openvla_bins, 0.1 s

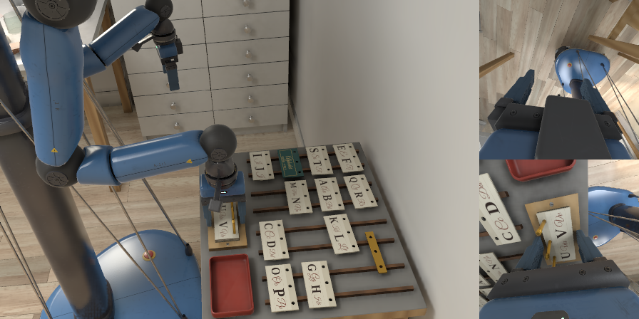R -33 134 1136, 5 75 66, -100 8 -3, 66. L -208 -249 1490, 5 75 66, 29 62 -73, 94. Base. Camera 880, -5 -75 -66

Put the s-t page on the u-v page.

128 124 125 128 128 128 178 128 128 128 128 128 128 255 128 128 128
